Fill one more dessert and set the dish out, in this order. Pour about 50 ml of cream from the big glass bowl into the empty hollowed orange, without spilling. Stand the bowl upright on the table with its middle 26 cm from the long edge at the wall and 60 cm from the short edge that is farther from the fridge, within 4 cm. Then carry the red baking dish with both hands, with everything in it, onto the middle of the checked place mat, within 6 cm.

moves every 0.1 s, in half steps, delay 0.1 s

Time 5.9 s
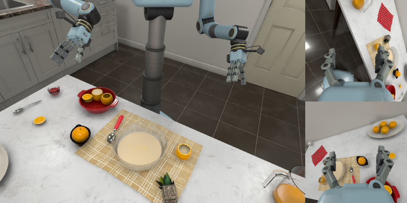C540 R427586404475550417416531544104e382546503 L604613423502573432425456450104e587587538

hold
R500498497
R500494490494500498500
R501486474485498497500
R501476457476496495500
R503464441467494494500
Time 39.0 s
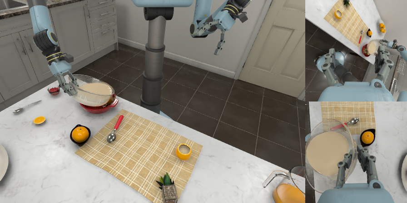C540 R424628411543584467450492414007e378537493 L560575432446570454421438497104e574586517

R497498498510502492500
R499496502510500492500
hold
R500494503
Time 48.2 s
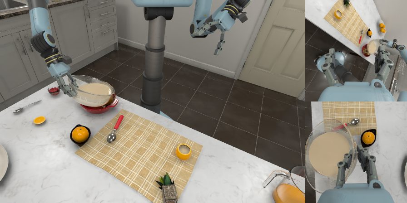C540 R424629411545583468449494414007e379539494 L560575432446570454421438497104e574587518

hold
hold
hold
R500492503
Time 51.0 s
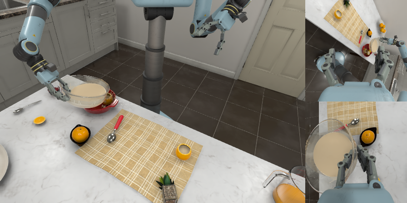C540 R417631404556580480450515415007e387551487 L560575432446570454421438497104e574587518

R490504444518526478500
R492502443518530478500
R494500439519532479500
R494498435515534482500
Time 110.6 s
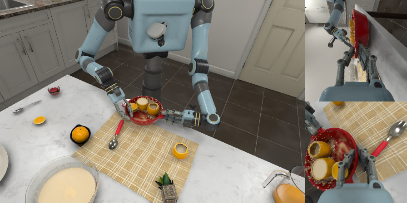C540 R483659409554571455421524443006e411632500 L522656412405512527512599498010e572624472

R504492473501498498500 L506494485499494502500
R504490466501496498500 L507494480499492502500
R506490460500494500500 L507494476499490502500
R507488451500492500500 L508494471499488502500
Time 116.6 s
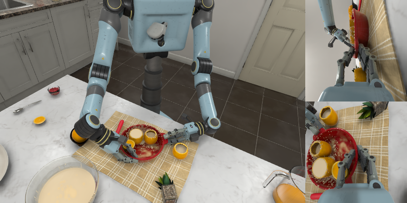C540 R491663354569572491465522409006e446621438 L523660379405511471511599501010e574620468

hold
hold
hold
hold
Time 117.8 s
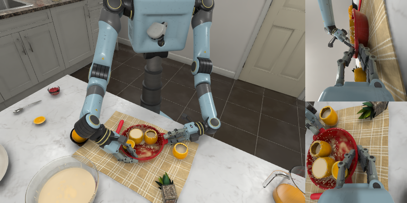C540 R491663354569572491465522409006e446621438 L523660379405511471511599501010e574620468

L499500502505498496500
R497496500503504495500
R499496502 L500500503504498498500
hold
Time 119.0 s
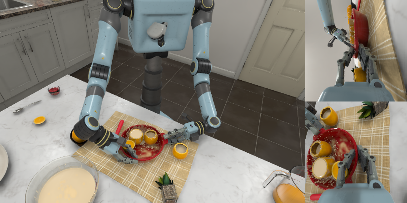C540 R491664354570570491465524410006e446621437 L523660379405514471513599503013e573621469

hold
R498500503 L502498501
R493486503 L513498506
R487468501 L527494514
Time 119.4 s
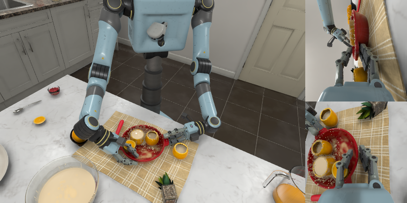C540 R491664354571570491464525410020e446621438 L523660379405514471513599504023e573621469

R477444498 L543480523
R468426497 L554462531
R463414501 L556446539
R461412507 L552436541
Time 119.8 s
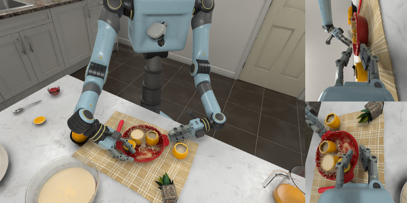C540 R487654353571570491463525410020e442620437 L531657383405515471514599504023e575627476

R460416518 L544432541
R459426530501498498530 L538432539499502502527
R465444532 L529446532
R476462524 L518462523
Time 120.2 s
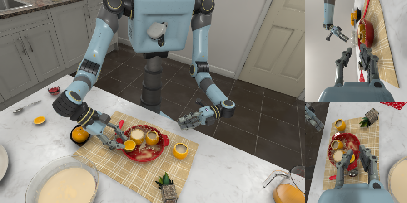C540 R479638356571570491463525410021e433617437 L541645390406515471514599505025e578634486

R488482514 L509480511
hold
hold
L500498500
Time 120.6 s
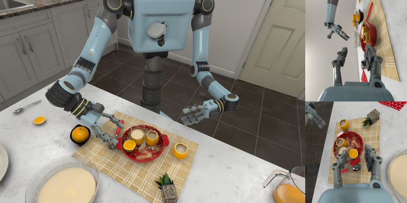C540 R476633360571570491464526410050e428616439 L544640393405514471514599504050e579635488

R500498500
hold
hold
hold
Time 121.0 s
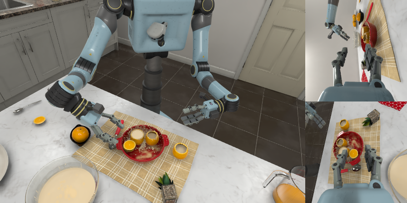C540 R476633359571570492464526410050e428616439 L544640393405514471513599504050e580635488

hold
hold
hold
hold
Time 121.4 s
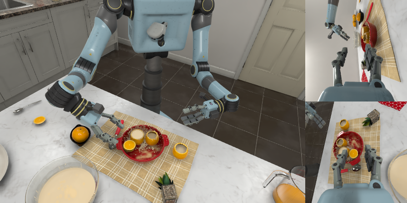C540 R476633359571570492464526410050e428616439 L544640393405514471513599504050e580635488

hold
hold
hold
hold
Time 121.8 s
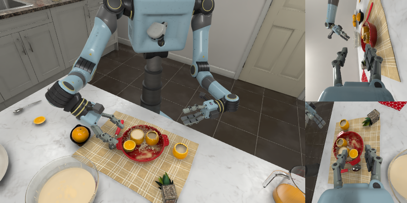C540 R476633359571570492464526410050e428616439 L544640393405514471513599504050e580635488

hold
hold
hold
hold
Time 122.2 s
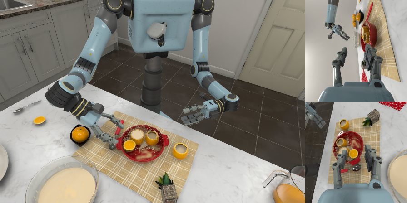C540 R476633359571570492464526410050e428616439 L544640393405514471513599504050e580635488

hold
hold
hold
hold
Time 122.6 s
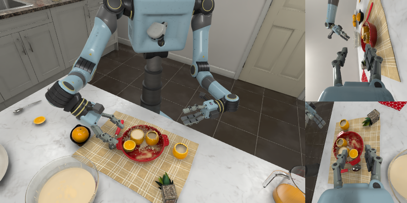C540 R476633359571570492464526410050e428616439 L544640393405514471513599504050e580635488

hold
hold
hold
hold
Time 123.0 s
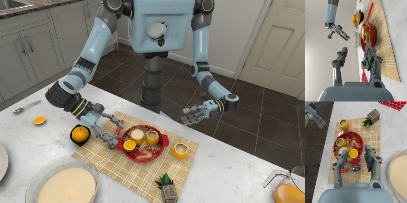C540 R476633359571570492464526410050e428616439 L544640393405514471513599504050e580635488

hold
hold
hold
hold
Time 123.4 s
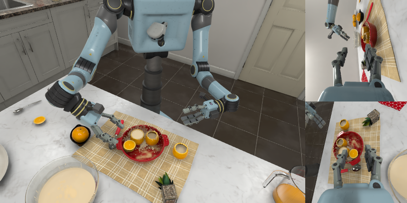C540 R476633359571570492464526410050e428616439 L544640393405514471513599504050e580635488

hold
hold
hold
hold
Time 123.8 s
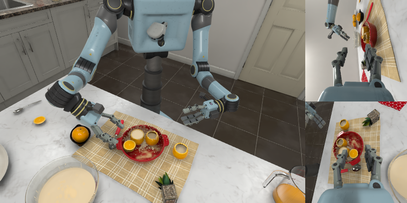C540 R476633359571570492464526410050e428616439 L544640393405514471513599504050e580635488

hold
hold
hold
hold
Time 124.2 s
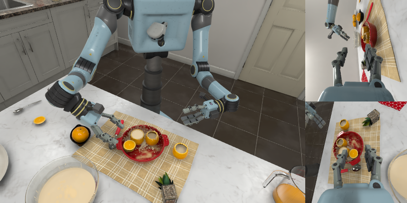C540 R476633359571570492464526410050e428616439 L544640393405514471513599504050e580635488

done
